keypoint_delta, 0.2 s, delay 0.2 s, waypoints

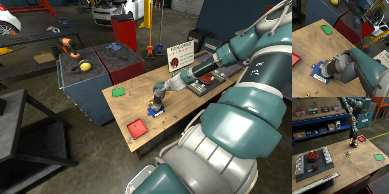R 87 511 436, 0 100 0, -55 0 83, 51, tips 14 16 124, 21 83 126, 4 83 126, -12 74 122, -28 77 109. Base. Head -38 50. Camera 1550, 0 77 64, 100 0 0

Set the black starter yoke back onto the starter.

R497513501495499513512499489t506546482i498468493m500482496r500501500l500500500 B499500500 E501500
